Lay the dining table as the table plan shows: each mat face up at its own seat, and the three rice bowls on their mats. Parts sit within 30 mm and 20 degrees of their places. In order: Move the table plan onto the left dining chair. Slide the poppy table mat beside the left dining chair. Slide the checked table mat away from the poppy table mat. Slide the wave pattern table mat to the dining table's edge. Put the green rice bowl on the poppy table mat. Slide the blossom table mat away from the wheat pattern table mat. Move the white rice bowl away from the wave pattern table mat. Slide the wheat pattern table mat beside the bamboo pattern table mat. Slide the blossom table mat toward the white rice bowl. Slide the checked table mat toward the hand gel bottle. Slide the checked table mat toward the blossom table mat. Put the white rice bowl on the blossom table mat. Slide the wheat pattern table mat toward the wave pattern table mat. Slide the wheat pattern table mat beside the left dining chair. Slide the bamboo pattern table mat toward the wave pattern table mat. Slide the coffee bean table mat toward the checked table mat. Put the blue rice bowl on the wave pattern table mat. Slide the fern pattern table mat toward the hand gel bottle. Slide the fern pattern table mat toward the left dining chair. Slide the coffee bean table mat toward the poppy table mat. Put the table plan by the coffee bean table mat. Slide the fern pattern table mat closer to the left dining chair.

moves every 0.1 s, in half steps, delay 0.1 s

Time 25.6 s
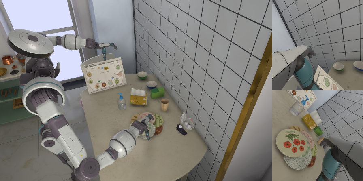C540 R510834536537592514503484599119t521469642i530646643m506647643e426774416 L427770723543590504435534432119t521532641i530353643m506353643e272713695

R467516575485450534500 L551486499533556474500t500489505i500510504m500505502
R476510558489460527500 L543488499530548477500t500503498i500496498m500499500
R484506538494474520500 L529492500521534483500t500505497
R491504523495484513500 L520494500514524489500
R492502518496488511500 L516492499512518489500t500502499
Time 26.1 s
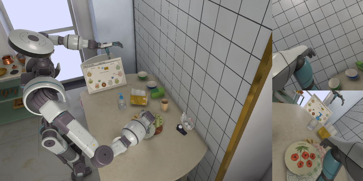C540 R503838550511599512471492595119t521469642i530647642m506647643e439776434 L438767723559580504423558473119t521530642i530354643m506353643e277712697

R493502516496490509500 L516494499512518491500
R496502511 L518494500514518491500
R501500506498498502500 L520496500514520491500
L516494500512516491500
hold
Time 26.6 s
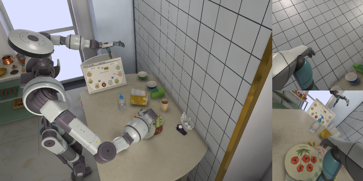C540 R502839553505599510466493594119t521469642i530647642m506647643e441777438 L443765723566575503425566494119t521531642i530353642m506353643e281712699

hold
hold
hold
R490512502502490498500
R478526503501482494500
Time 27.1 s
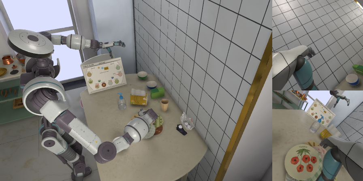C540 R501839553505599510466493594119t521469642i530647642m506647643e441777439 L444764723567574503426567496119t521531642i530353642m506353643e282712699

R470536504500474492500
R468538505500472492500
R469538507500470492500
R470538504498472492500
R477538505499478494500
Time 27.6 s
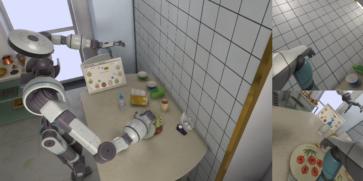C540 R494848554510599512444495583119t521469642i530647642m506647643e439780441 L444765723567574503426567496119t521531642i530353642m506353643e282712699

R483540506499484496500
R491538506500490498500e501508512
R499530504
R500520502
R500514500i500497501
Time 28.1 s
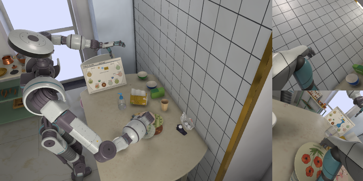C540 R491856555512599512436498577119t522468641i530650641m506647643e440782444 L443764723567574503426567496119t521531642i530353642m506353643e282712699

R500512500502500502500
Ri500496502
hold
Rt500506503i500496502m500499500
R500508500502500502500
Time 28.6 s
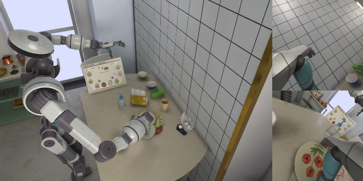C540 R491856555513598511436499577119t521467641i530649641m506647643e439782444 L443765723567574503426567496119t521531642i530353642m506353643e282712699

R498508500
R496510501t501506503
R490510502501498504500
R473512506500492502500
R455512510501488504500
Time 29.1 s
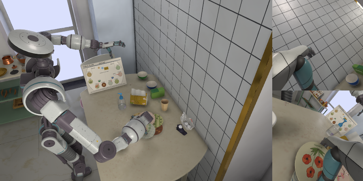C540 R489857556514598510434501575119t519467640i530648641m506647643e439782444 L443765723567574503426567496119t521531642i530353642m506353643e282712699

R437514514501488504500
R430514515501492506500t504506503i500497501
R424514517499496506500
R424514517498498509500
R424516519496500509500
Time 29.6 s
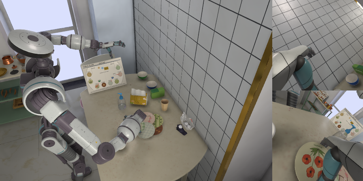C540 R472858559513599508430504571119t520468641i530649641m506647643e436784442 L443765723567574503426567496119t521531642i530353642m506353643e282712699

R425516521496500509500
R425520521497500515500
R421518523498500519500
R409516526496500519500t500505503
R398514530497500515500
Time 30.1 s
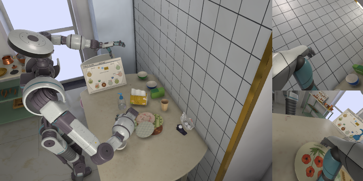C540 R453859564505600502429502571119t521468641i530649640m505646642e434788444 L443765723567574503426567496119t521531642i530353642m506353643e282712699

R392510530
R393510527501502506500
R403510525501506504500
R417510522501510504500
R432510517501512504500t504506503m501500501
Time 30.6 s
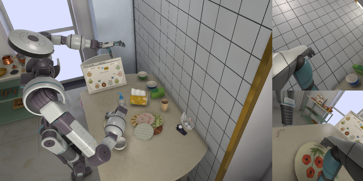C540 R429859571502600501432500573119t519467641i530648641m505646642e427794445 L443764723567574503426567496119t521531642i530353642m506353643e282712699

R449510511501512504500
R471510506
hold
hold
hold
R496484499500502502500t502504502i500499501 L500504500
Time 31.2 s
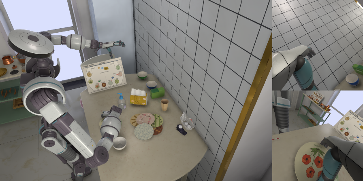C540 R423859573502600501435500576119t520467641i530648641m505646643e425796444 L444764723567574503426567496119t521531642i530353642m506353643e282712699

R498456498500506502500t500501500i500499500 L500506500
R510438498502522502500t499498499i500500499m500500499 L498504500500502500500
R518442496500540502500t499494497i500504497m500504497
R519462492499554504500t501495497i500505497m500506496
R521478493498560502500
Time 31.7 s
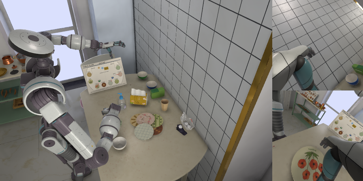C540 R425848572501600501452499587119t520465639i530649639m506648641e423794438 L443765723567574503426567497119t521531642i530353642m506353643e282712699

R521490493500560502500t501499498i500502499m500503498
R523492495500558500500
R521494493498552500500
R518494496498546500500
R514496497500538498500
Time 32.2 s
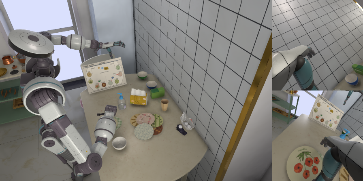C540 R430844571498600500500500600119t521463637i530652638m506653639e413799433 L443765723567574503426567497119t521531642i530353642m506353643e282712699

R511498495500530498500
R505500497500518498500
hold
hold
hold
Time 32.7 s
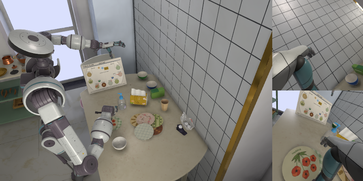C540 R432844570499600501518499598119t521463637i530652638m506653639e408801433 L443765723567574503426567497119t521531642i530353642m506353643e282712699

hold
hold
R498502500
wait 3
Re508494498
Re529478494
Re549462489
R502500500e555456488
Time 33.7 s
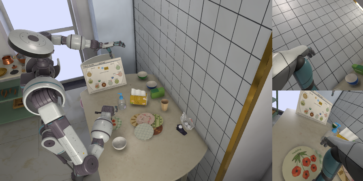C540 R432844570500600501518500598119t521463637i530652638m506653639e413797431 L443765723567574503426567497119t521531642i530353642m506353643e282712699

Re553456490
Re552456493
Re552454495
Re551454497
R502498502e547456500
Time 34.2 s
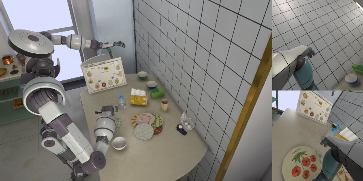C540 R432844570500600500518500598119t521463637i530652638m506653638e427786430 L443765723567574503426567497119t521531642i530353642m506353643e282712699

Re546456502
Re544456503
Re542456505
Re531468503
hold
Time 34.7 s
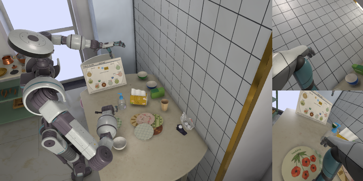C540 R432844570499600500518500598119t521463637i530652638m506653638e437775430 L443765723567574503426567497119t521531642i530353642m506353643e282712699

hold
hold
hold
hold
R480526502502496500500t500503503i500496503m500497503
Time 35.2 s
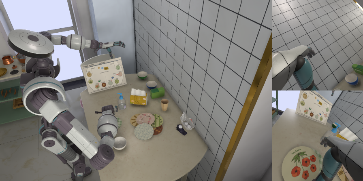C540 R432844570499600500518500598119t521463637i530652638m506653638e437775430 L443765723567574503426567497119t521531642i530353642m506353643e282712699

R462552504502490498500t500505504i500495504m500495504
R454566504502488498500
R464560506503490497500m500498502
R476554503502494500500i500499501m500499500
R488542501t500507504i500492503m500496501
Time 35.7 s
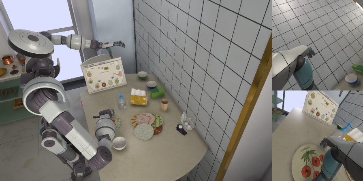C540 R423858571500600502510498599119t521468641i530647642m506648643e432782432 L443765723567574503426567497119t521531642i530353642m506353643e282712699

R500524500t500498499i500499501m500500501
R500514498500500500500t500503502i500498501m500499501
Rt500503501i500497501
hold
hold
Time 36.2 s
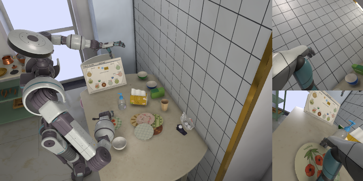C540 R423859571501600503509497600119t521467641i530648641m505649642e432783432 L443765723567574503426567497119t521531642i530353642m506353643e282712699

R500510502t500501501
R498510502i500495503
R497508505
R493508506498498500500
R481508516498490500500
R468508530498482500500
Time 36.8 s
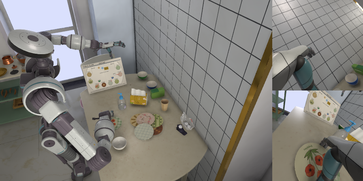C540 R422859572501600502509498600119t520466640i530647642m505648642e432783434 L443765723567574503426567497119t521531642i530353642m506353643e282712699

R454506543498474500500
R445508549498470498500
R446508553495464497500
R450508552493460497500
R458508550494458499500t502503501i499497501m502499501
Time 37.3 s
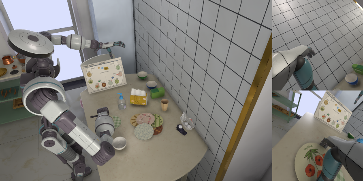C540 R411859583504600501484499599119t521466640i530647642m504647642e439785449 L443765723567574503426567497119t521531642i530353642m506353643e282712699

R462510549494458501500t501504502i499496502m503499502
R468510552495458503500
R469512556495458503500
R469512562495458505500t498503502
R464512571497458505500
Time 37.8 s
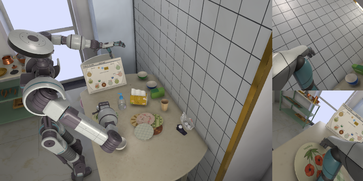C540 R402860596503600503450499587119t523467641i530647642m505646642e449780471 L443765723567574503426567497119t521531642i530353642m506353643e282712699

R460510587497456503500t499503502m501499502
R454510598497456503500
R451508605497458503500
R450508607498458500500
R448508608498458500500
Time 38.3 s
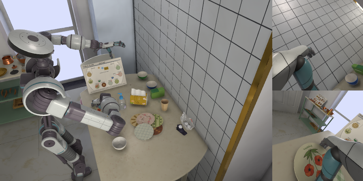C540 R392860619500600502423499564119t524466641i530647643m506645643e450778505 L443765723567574503426567497119t521531642i530353642m506353643e282712699

R449508605498458500500
R451506605500458500500
R451508603500458500500
R453508596500462500500
R457508585500468500500
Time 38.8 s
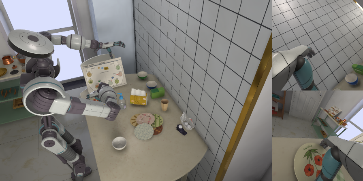C540 R380860645499600501405499532119t524466641i530647643m507646644e436778539 L443765723567574503426567497119t521531642i530353642m506353643e282712699

R466508569500474500500
R473508553500478500500
R484508530t495505502i500495503m499499501
R493508514
hold
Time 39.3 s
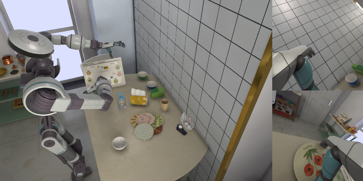C540 R373860658500600501401499515119t525467641i530647643m507646644e425777553 L443765723567574503426567497119t521531642i530353642m506353643e282712699

hold
hold
R502508500
R504508499 L500502502
R503508497
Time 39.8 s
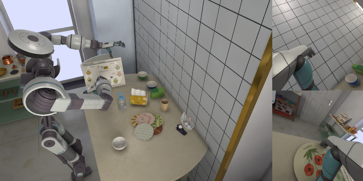C540 R374860658500600502401499515119t524467641i530647643m506647644e425777553 L443765723567574503426567497119t521531642i530353642m506353643e282712699

R505508495
R515510482502506500500
R526510468506514499500t499503501i501494502m500497501
R540510450504520501500
R548512438502524502500t504502501i500493503
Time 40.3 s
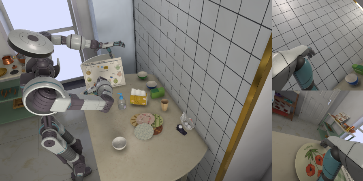C540 R376860654500600504402499521119t519468641i530648642m505648643e432779544 L443765723567574503426567497119t521531642i530353642m506353643e282712699

R551512434500526502500
R549512434498526502500
R551514432497528503500t505503501i499493503
R552516429495528503500
R558516418494528501500t502502502i500494503
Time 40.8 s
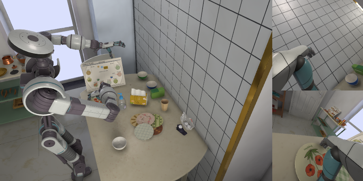C540 R388860639501600504410499543119t520469641i529648642m505648643e443781521 L443765723567574503426567497119t521531642i530353642m506353643e282712699

R562516407495528503500
R565516396497532503500
R562516392496534501500t503503501i500494503m501494503
R560516391498534500500
R557514393498530500500
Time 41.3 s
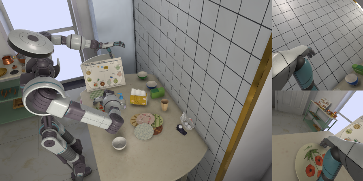C540 R402860616500600502424499565119t518469641i529646643m505650643e449781490 L443765723567574503426567497119t521531642i530353642m506353643e282712699

R552514401496522501500
R546514412496514501500
R539514426
R530514442
R519514463
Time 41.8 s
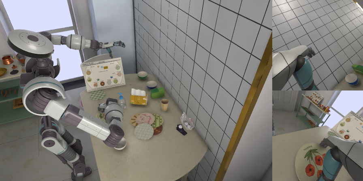C540 R413860596500600503433498575119t519469641i529647643m506650643e450778468 L443765723567574503426567497119t521531642i530353642m506353643e282712699

hold
hold
Rt501503502
L500504498502498502500
L484524485510492508500
L467546472518488515500
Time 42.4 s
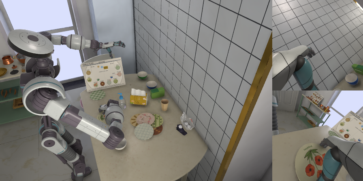C540 R414860593500600502434498575119t519469642i529647643m506650643e450778467 L443766723566575504425566497119t521531642i530353642m506353643e280713698

L465548471518490515500
L474536477515492511500
L482530483512494508500
L482532483510494508500
L482532483510494508500
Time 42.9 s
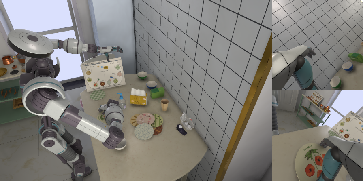C540 R414860593500600502434498575119t519469642i529646643m506650643e450778467 L435776717557580520419559499119t521531642i530353642m506353643e273721695

L477534480512494508500e487500495
L460558468517492513500e479504490
L443584453524490515500e473504488
L431598447524492515500e473502488
L429600448519496514500e482490494
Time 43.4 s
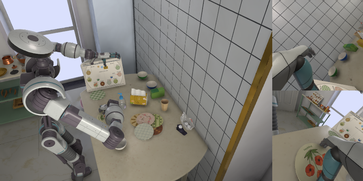C540 R414860593500600502434498575119t519469642i530646643m506650643e450778467 L424791710547581536413550501119t521531642i530353642m506353643e267722692

L430600450512502516500e487484497
Rt503503501 L430600450506506517500e492484500
L430598452494508520500e491488496
L429600454485510524500e495486497
L434592459477510527500
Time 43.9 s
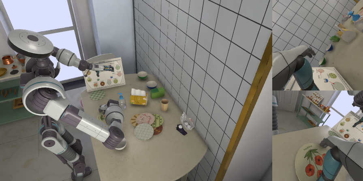C540 R414860593500600502433498575119t520470642i530647643m506650643e450778467 L405817697537585538407537506119t521531642i530353642m506353643e264719691

L437590463470510533500
Rt501502502 L450574470472508531500
L464556477475506526500
L473544481478504523500
L476540483480504521500
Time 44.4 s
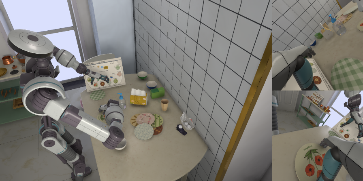C540 R414860593500600502433498575119t520469642i530646643m506649643e450778467 L390836688517597517402516508119t521531642i530353642m506353643e271713695

L479536486481502518500
L483532487483502518500
L483528489485502518500
L488522490488502513500
hold
